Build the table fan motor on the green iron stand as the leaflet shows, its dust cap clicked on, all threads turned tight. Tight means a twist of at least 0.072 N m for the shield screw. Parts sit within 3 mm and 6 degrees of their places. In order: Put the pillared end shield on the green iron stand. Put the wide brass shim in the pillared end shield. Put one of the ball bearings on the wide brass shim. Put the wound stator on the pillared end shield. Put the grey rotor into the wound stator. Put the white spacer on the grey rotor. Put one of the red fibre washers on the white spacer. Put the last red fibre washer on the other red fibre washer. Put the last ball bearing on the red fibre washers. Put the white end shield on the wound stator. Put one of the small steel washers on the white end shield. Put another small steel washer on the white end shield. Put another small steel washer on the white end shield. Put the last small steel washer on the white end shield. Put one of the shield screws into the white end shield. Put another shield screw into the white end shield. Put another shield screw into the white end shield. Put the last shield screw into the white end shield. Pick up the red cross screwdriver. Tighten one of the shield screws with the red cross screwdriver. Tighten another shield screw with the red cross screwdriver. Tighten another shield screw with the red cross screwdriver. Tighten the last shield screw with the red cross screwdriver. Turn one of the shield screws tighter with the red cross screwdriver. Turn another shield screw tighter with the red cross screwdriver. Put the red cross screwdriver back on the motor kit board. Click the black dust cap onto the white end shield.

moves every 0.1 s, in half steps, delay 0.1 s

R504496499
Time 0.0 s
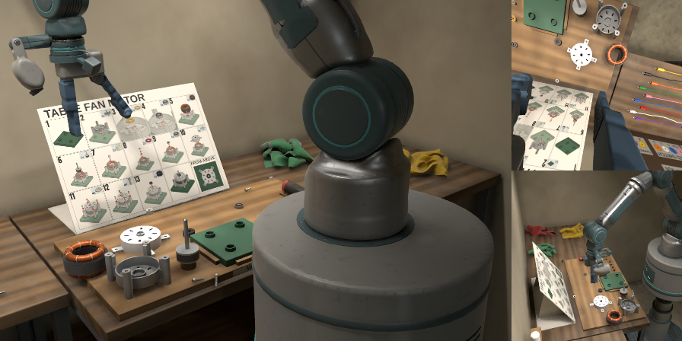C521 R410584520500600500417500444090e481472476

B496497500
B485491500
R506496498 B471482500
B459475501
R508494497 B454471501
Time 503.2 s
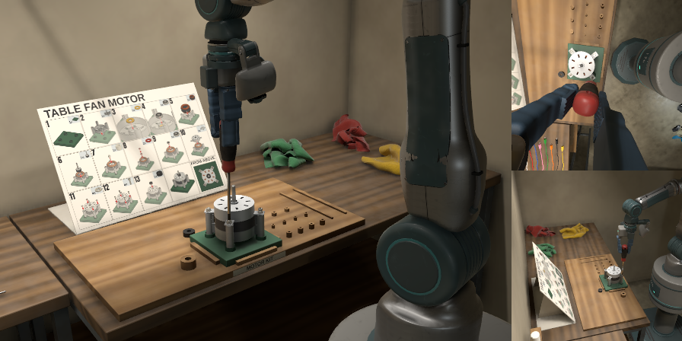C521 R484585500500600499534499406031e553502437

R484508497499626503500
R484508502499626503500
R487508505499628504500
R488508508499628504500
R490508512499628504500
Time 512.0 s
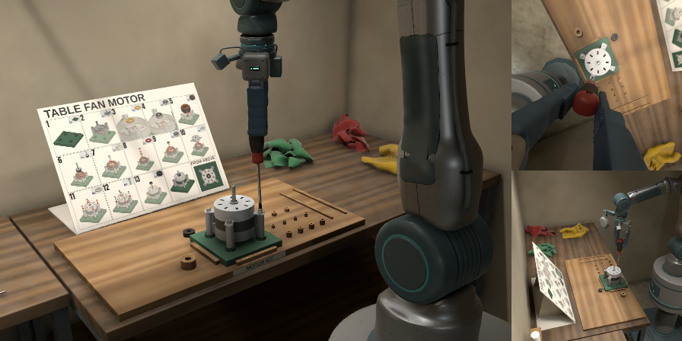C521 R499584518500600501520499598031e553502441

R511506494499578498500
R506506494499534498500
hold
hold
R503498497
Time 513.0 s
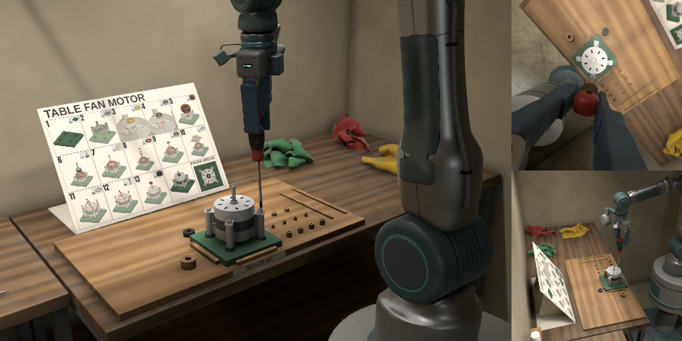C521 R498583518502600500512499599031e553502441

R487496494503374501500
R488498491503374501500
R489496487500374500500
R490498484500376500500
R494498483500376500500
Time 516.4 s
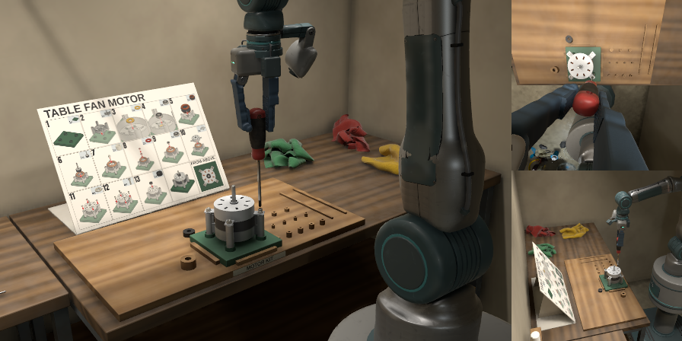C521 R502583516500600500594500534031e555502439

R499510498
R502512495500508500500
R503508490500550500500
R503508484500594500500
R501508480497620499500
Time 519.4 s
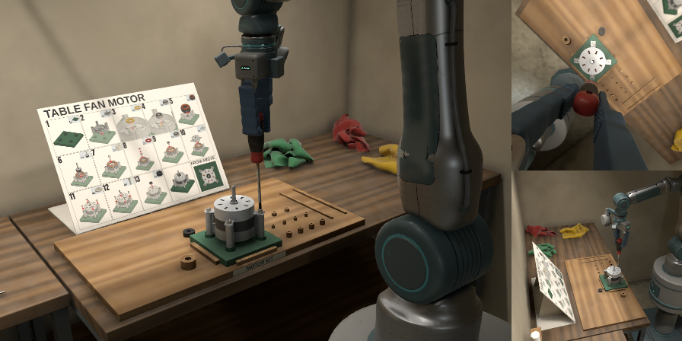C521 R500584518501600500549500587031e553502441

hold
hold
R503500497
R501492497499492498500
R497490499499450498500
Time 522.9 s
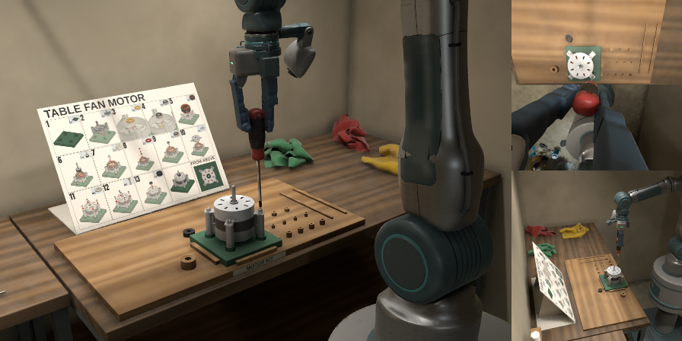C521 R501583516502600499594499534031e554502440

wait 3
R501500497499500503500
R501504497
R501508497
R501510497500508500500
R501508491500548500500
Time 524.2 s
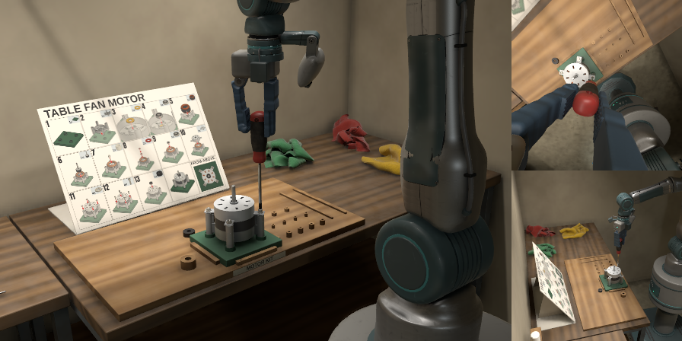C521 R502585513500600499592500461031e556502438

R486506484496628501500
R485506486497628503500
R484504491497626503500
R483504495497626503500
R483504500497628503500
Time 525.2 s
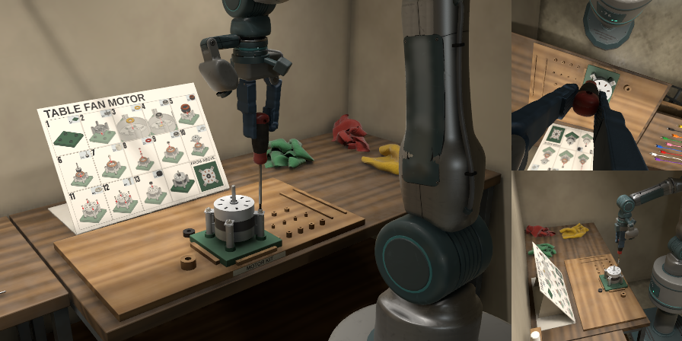C521 R495585513500600501409500458031e553502439

R498504513499628504500
R501504515499628504500
R505504513499628503500
R508504512499628504500
R512504510501626502500
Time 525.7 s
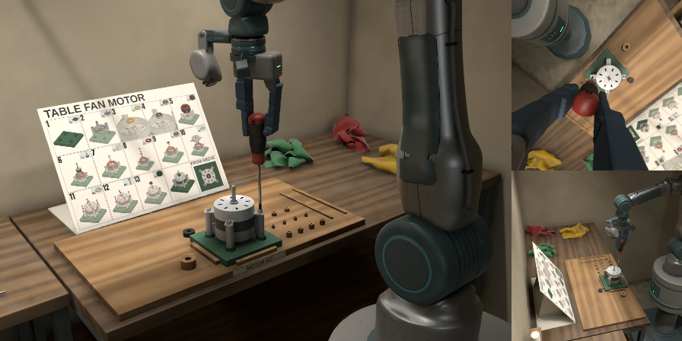C521 R495585516501600501415500553031e552502442

R515504507501626502500
R516504503501628502500
R519504500500628500500
R518504496500628500500
R516504492498620501500
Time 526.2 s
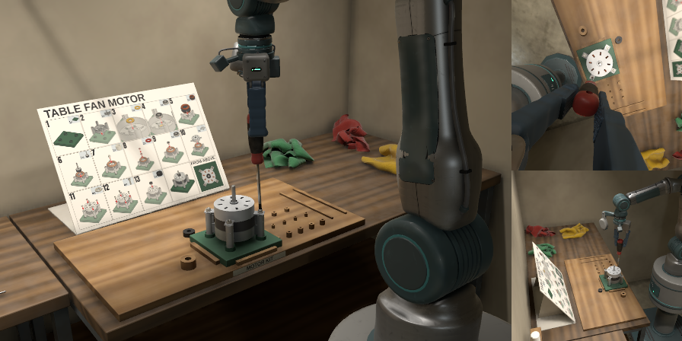C521 R499585518501600500520499598031e553502442

R510504492500578500500
R504504494499534498500
hold
hold
R503504497498500501500
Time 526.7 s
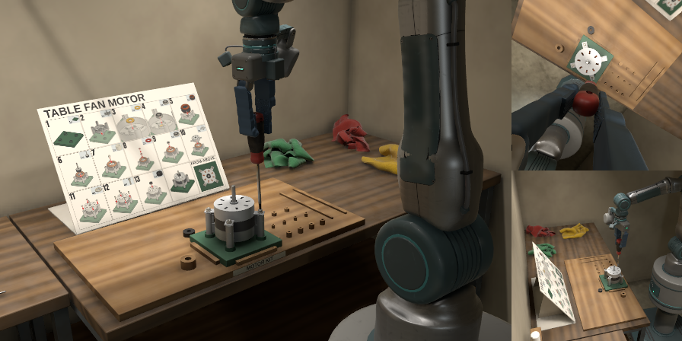C521 R500585518501600500561499579031e553502441

hold
hold
R501496496
R501490496499492498500
R495486498500450500500
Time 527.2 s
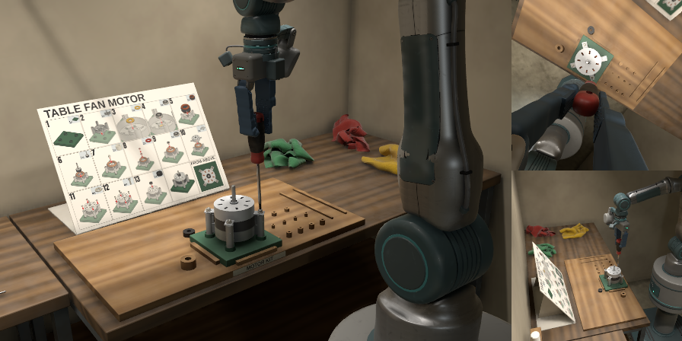C521 R500585518501600500561499579031e553502441

R489488500500406500500
R485494501500380500500
R485498499500376500500
R487498494501374502500
R488496490501374502500
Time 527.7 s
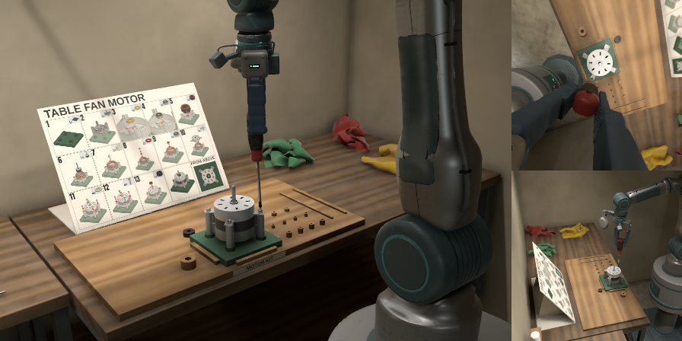C521 R497583518501600500490500600031e552502442

R489496487501374502500
R490496484501376502500
R496498482500376500500
R500498481500374500500
R502498482500374500500
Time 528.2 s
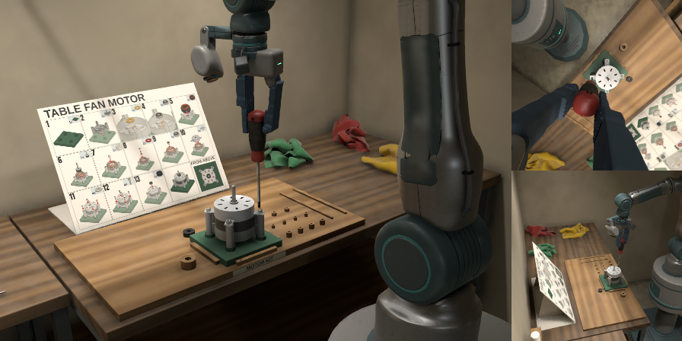C521 R495583514499600501404499527031e554502440

R505498483500374500500
R510496486500374500500
R512496487500374500500
R516498490502374499500
R516500492502374499500
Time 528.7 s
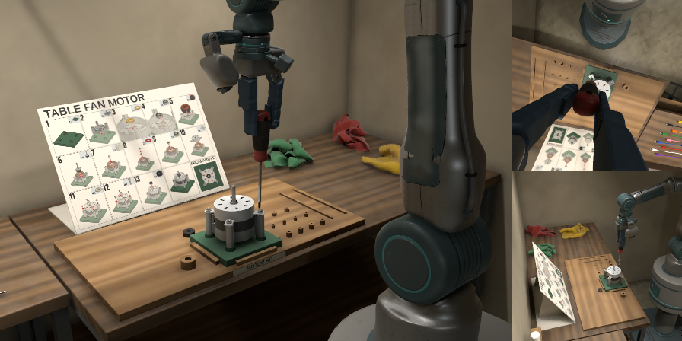C521 R496583511498600499433498426031e556502437

R518498496502374499500
R517496500500374500500
R517496505500374500500
R515498507502374499500
R514498510502374499500
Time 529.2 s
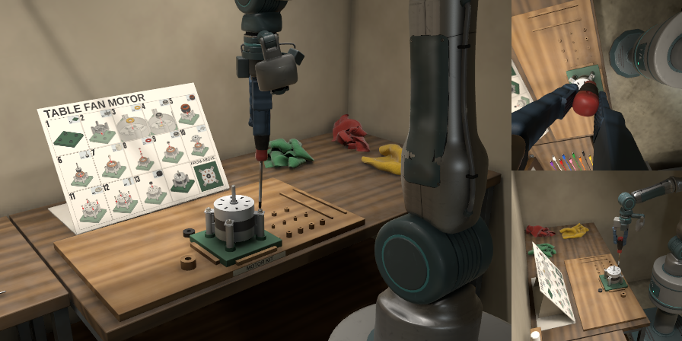C521 R500583511498600498525498403031e556502437

R510498511502374499500
R507498514502374499500
R503498514502374499500
R501498515502374499500
R498496513503382501500
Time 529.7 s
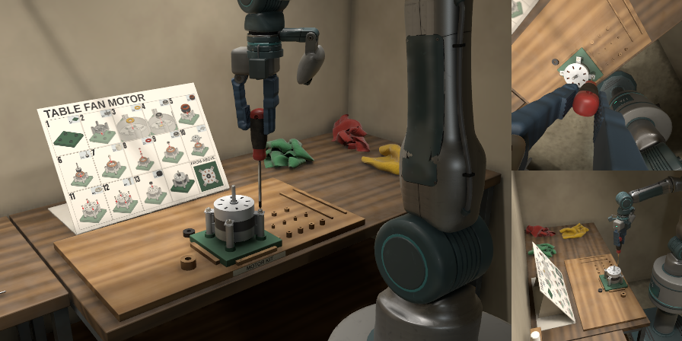C521 R502583514500600498598499478031e555502439

R499496509501424502500
R501496502501468502500
hold
R501498497
R499498498500500500500
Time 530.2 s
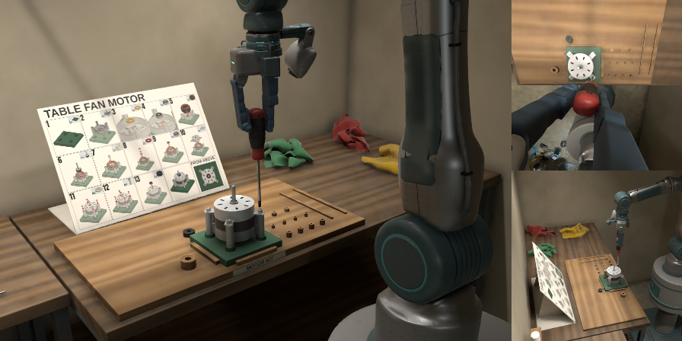C521 R501583516500600499594500534031e554502440

hold
R501498497
hold
hold
hold
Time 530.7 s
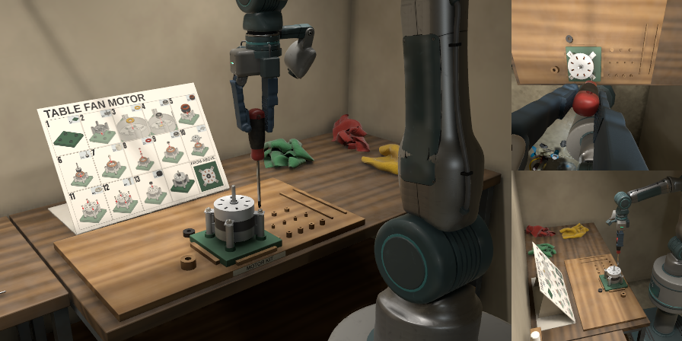C521 R501583516501600499594500534031e554502440

R501500497
R501504497499500498500
R501508497
R501512497500508500500
R503508490500548500500
R503508486500594500500
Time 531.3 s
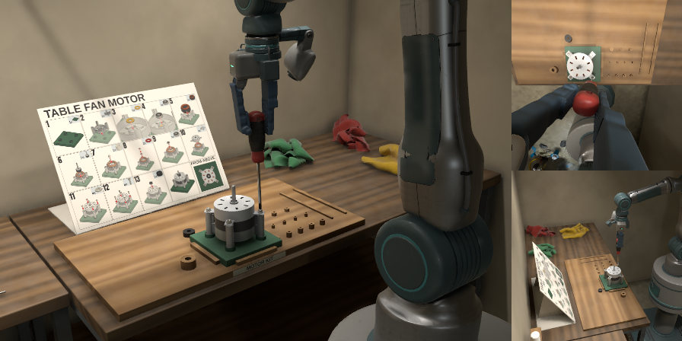C521 R501585516501600499595499533031e554502440

R501508480498620501500
R499506479498626501500
R493506481498628501500
R489506483496628501500
R486506486496626501500
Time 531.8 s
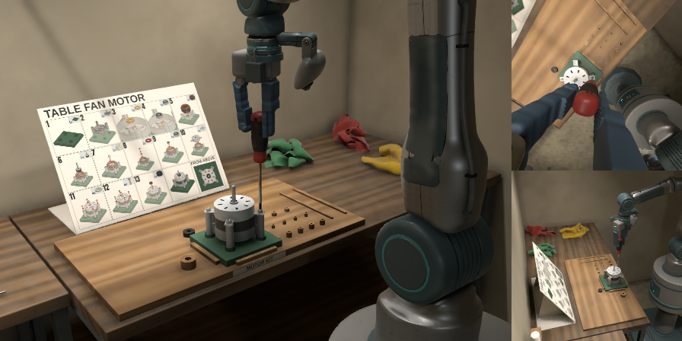C521 R501585513500600499581500442031e556502437

R485506488499626503500
R482506492499628503500
R483506495499628503500
R484506502497628503500
R485506505499626504500
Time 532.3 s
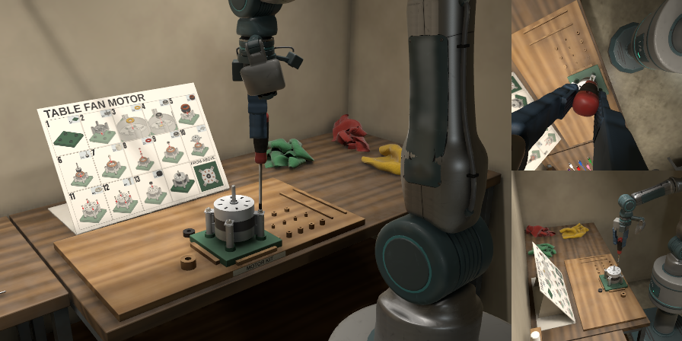C521 R498585511500600500485500401031e555502437

R486506507499626504500
R488506508501628504500
R491506512499628504500
R497506514499628504500
R499506515501626504500
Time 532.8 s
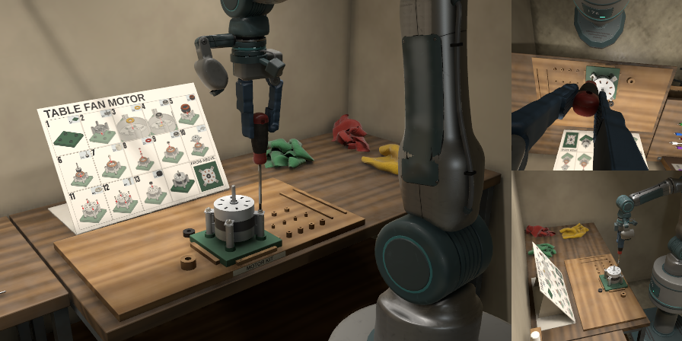C521 R495585513500600501405500469031e553502440

R503506514501626502500
R507506513501628502500
R511506513501628502500
R514506510501628502500
R515506507503628501500
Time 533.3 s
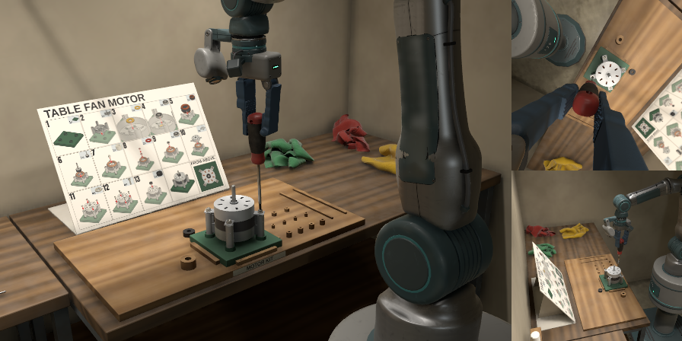C521 R496585517501600500437500578031e552502443

R516506503502628499500
R517506500502628499500
R518506496500628500500
R517506494500618500500
R511506494500578500500
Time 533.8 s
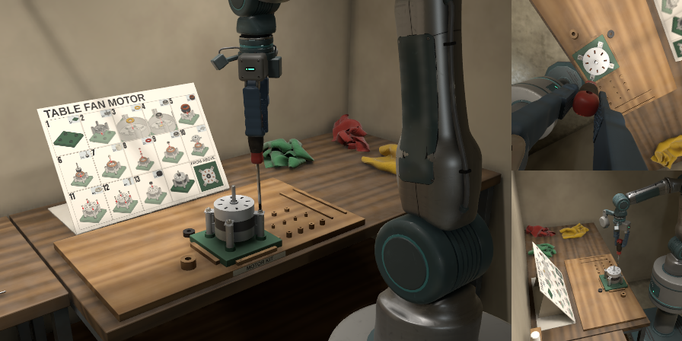C521 R499585518501600500531500595031e552502442

hold
hold
hold
R503498497
R501492497500494500500
R496490499502452499500
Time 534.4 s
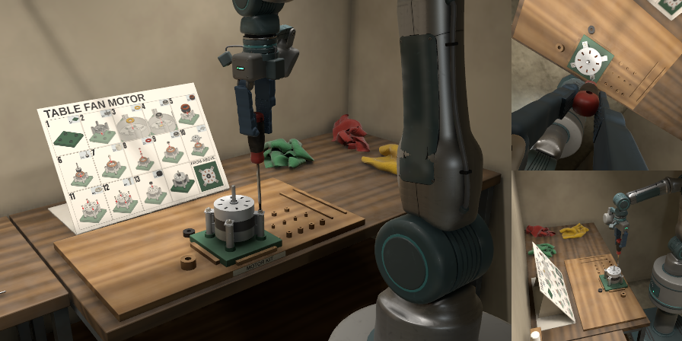C521 R500585518501600499561500579031e553502441

R490490501502406499500
R485494499500380500500
R484496497500376500500
R485496495500376500500
R488496491500374500500
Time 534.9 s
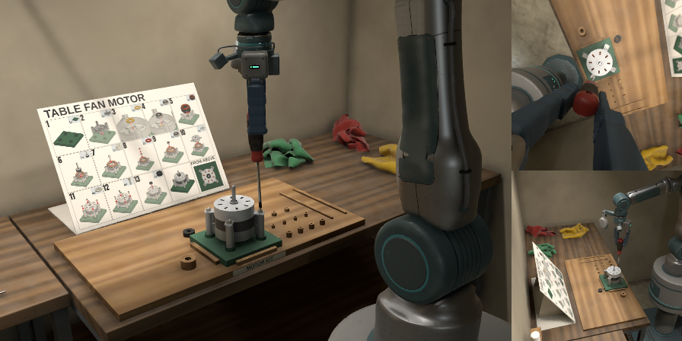C521 R497584518501600501491499600031e552502442

R489496487501374502500
R490498484501374502500
R494498483500374500500
R498498484499374498500
R502498482500374500500
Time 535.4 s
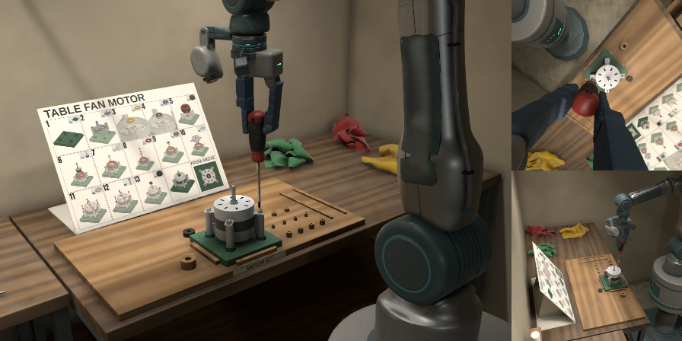C521 R494583515499600502404499526031e553502440

R506498481500374500500
R508498482500374500500
R512496485499376498500
R516498490499376498500
R516498492499374498500
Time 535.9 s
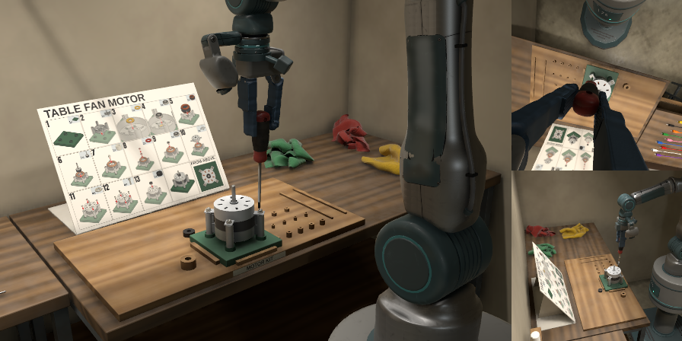C521 R496583511498600501425499434031e555502437

R518498496500374500500
R518496498500374500500
R518496502500374500500
R515498505502374499500
R512498510502374499500
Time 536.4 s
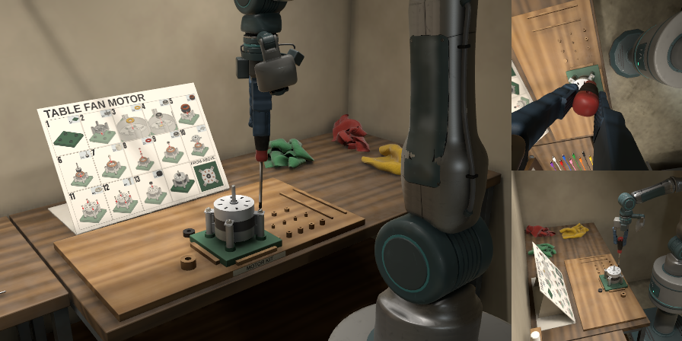C521 R500583511499600498535498406031e556502437

R512498510502374499500
R509496514502374499500
R505498513502374499500
R501498515502374499500
R498498513500382500500
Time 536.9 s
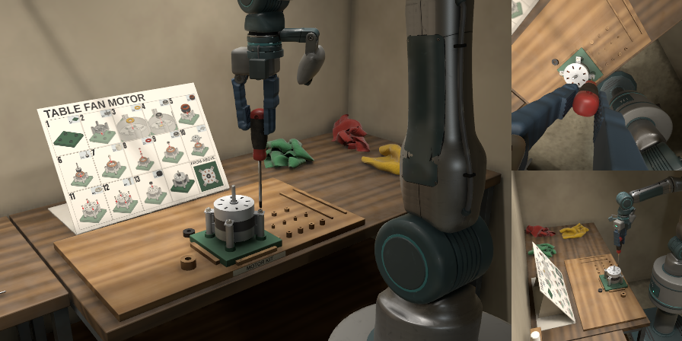C521 R502583514500600498598499478031e555502438

R499496509500422500500
hold
R501498497502494499500
hold
hold
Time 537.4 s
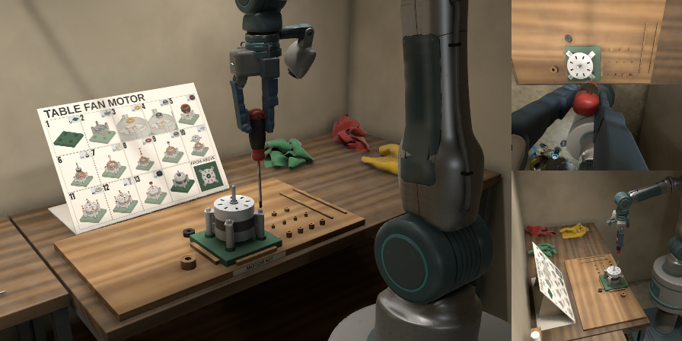C521 R501583516502600499594499534031e554502440

hold
R501498497499500503500
hold
hold
R502496499
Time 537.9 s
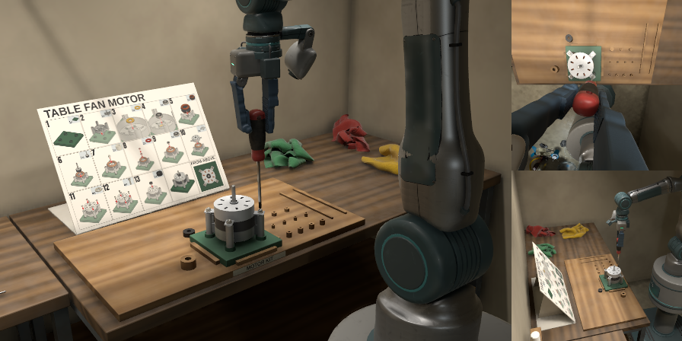C521 R501584516501600499594500534031e554502440

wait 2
R499502498
R500504500501500497500
R500510500
R501510497500508500500
R504508492500548500500
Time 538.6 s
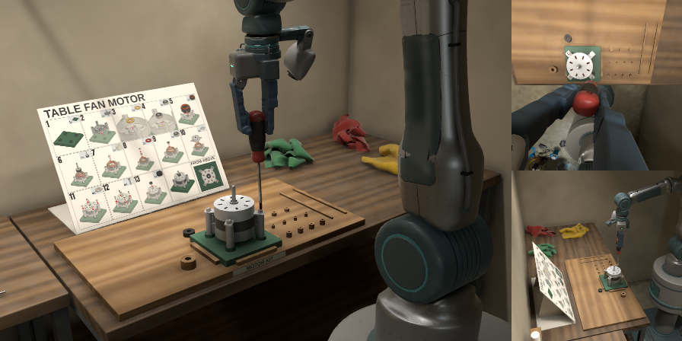C521 R501585516502600499594499534031e554502440

R505506485500594500500
R501506480500620500500
R499506479500626500500
R493506481500626500500
R489506483498628501500
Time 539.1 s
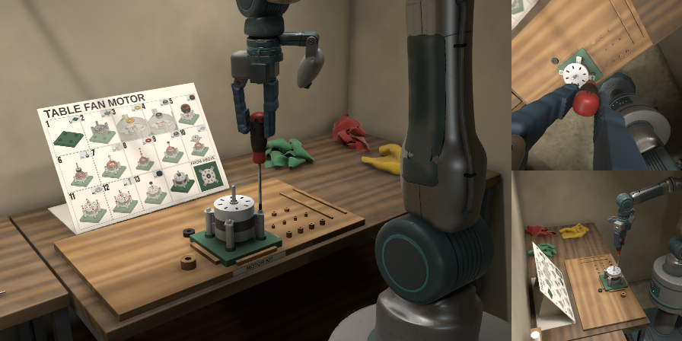C521 R502585513500600499592499461031e555502438

R486506486499628503500
R485506488499628503500
R485506493499626504500
R484506497499626504500
R484506502499628504500
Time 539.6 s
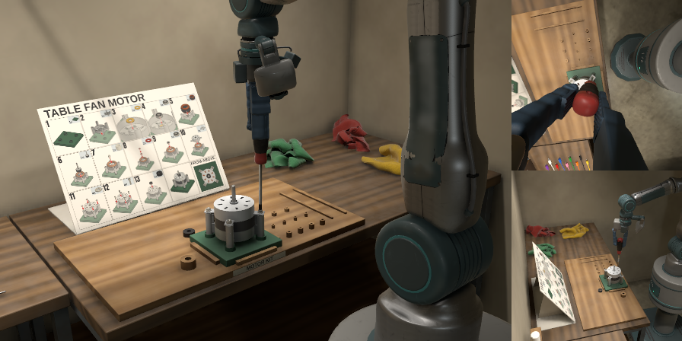C521 R498585511500600500507500400031e556502437

R484506504499628504500
R486506507499628504500
R489506510501626504500
R492506513501626504500
R495506515501626504500
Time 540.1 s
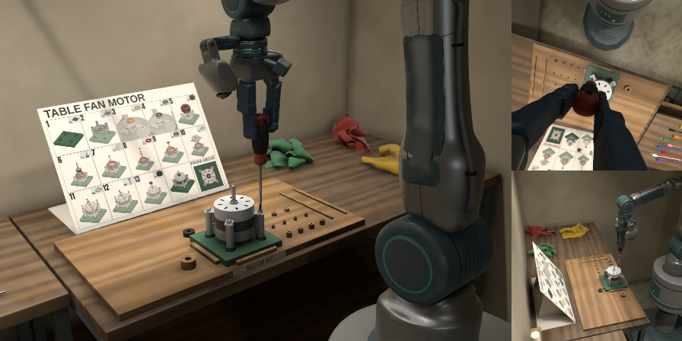C521 R495585513500600501409501458031e553502440

R499506515501628504500
R504506516503628503500
R507504514503628503500
R511504513503628501500
R514504510503628501500
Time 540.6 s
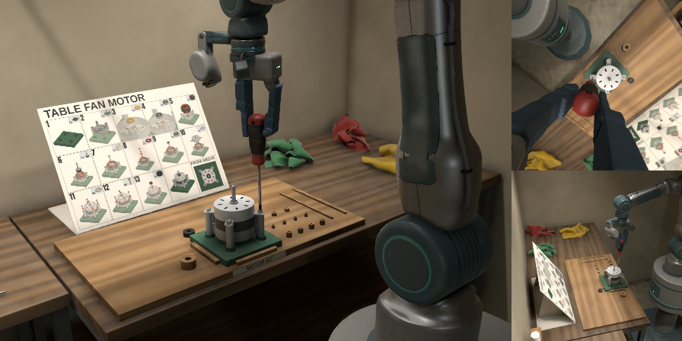C521 R495585516501600501415500553031e552502442

R515504507503626501500
R518504502504626501500
R517504500502628499500
R518506496502628499500
R517506494500620500500
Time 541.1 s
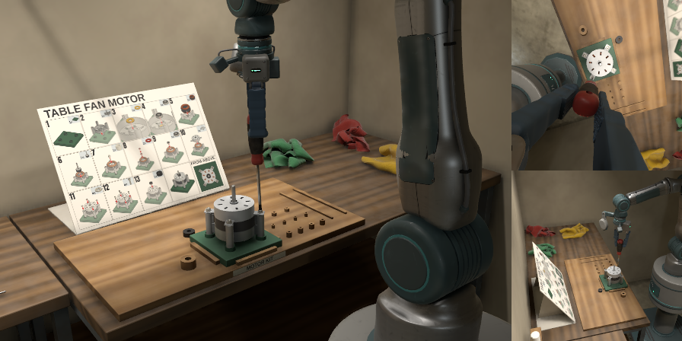C521 R498585518501600501509499600031e552502442

R513504493502578499500
R507504495499534498500
hold
hold
hold
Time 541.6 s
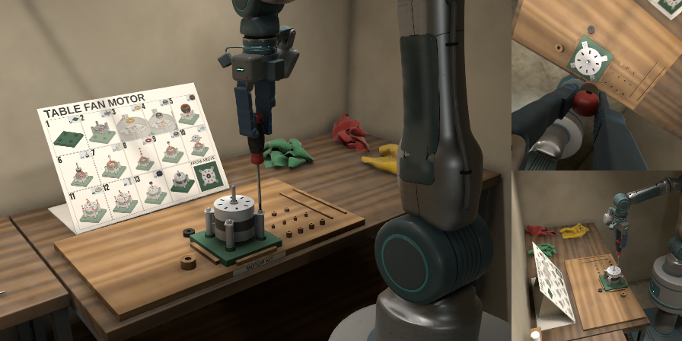C521 R500585518501600500562500579031e553502441

R503496497
R501490497501492497500
R496486499501450497500
R490488501501406497500
R485494499500380500500
R484498497498376501500
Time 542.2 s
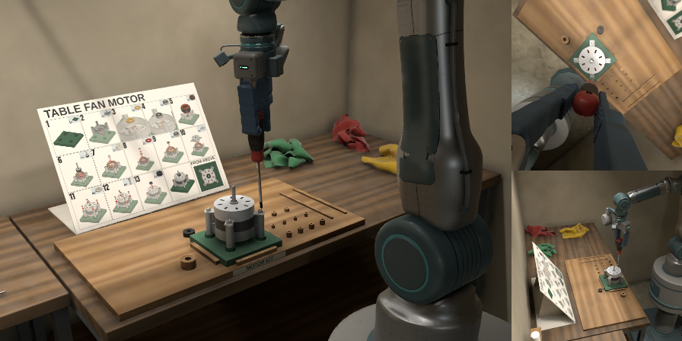C521 R499584518503600501523498597031e552502442

R487498492498374501500
R487498492500374500500
R489496487501374502500
R492496484500376500500
R496496482498376501500
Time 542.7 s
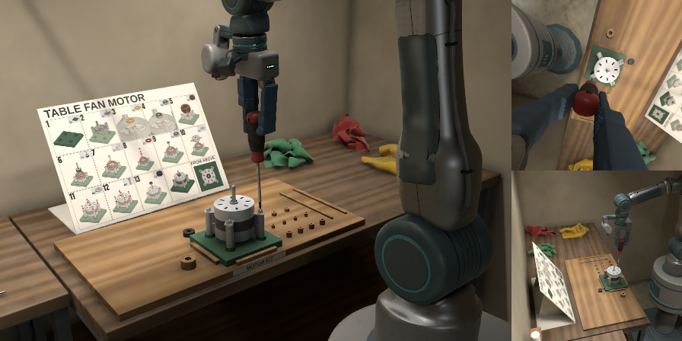C521 R495584517501600502431499573031e552502441

R498498484497374499500
R503498484499374498500
R507498483500374500500
R509498484500374500500
R512498487500374500500
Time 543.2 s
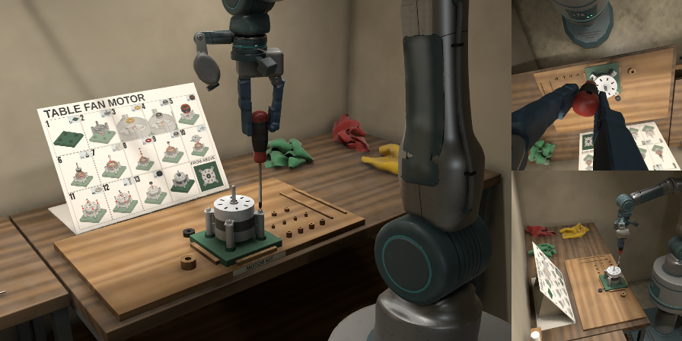C521 R495584513499600501404499473031e554502438

R513498489499374498500
R516498492499374498500
R518498496499374498500
R519498500499374498500
R516496503501374497500
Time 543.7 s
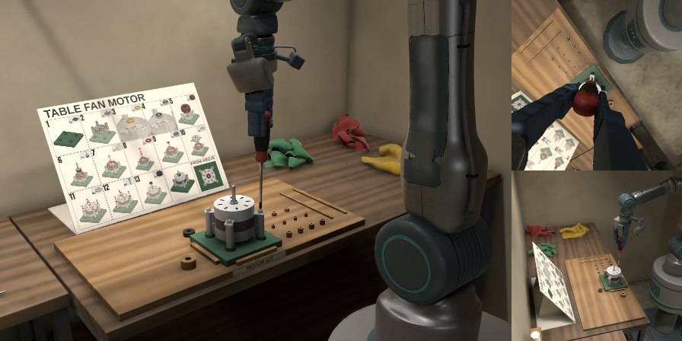C521 R498584511498600499481499402031e556502437

R515496505502374499500
R512496510500374500500
R511498513500374500500
R507498514501374497500
R505498513501374497500
